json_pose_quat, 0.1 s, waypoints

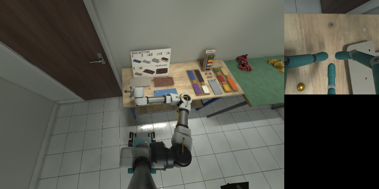R 578 101 917, 45 27 -85, 82 -50 28, 16, tips 0 -14 199, 13 7 200, -12 7 200. Base. Camera 126 -5 1780, 44 1 -90, 1 -100 0
{"arm": {"position": [0.578, 0.101, 0.917], "rotation": [0.004, 0.822, 0.499, 0.272], "gripper": 0.016, "thumb": [0.000, -0.014, 0.199], "index": [0.013, 0.007, 0.200], "middle": [-0.012, 0.007, 0.200]}, "base": [0.000, 0.000, 0.000]}

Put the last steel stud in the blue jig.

{"arm": {"position": [0.578, 0.154, 0.917], "rotation": [-0.014, 0.811, 0.510, 0.285], "thumb": [0.000, -0.013, 0.199], "middle": [-0.012, 0.006, 0.200]}, "base": [-0.001, 0.000, 0.000]}
